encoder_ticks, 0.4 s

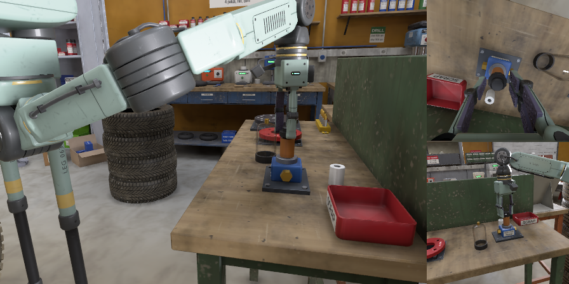R joints 8 107 -76 81 -75 106 -130, 680 310 1010, 0 0 -100, -46 89 -1, 46. Torso joints 615. Camera 826 -339 1157, -44 86 -27, 89 45 -2
2143,3266,1184,2971,1194,3256,566,46,615

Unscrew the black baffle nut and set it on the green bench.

2154,3308,1134,2971,1244,3213,1139,46,617
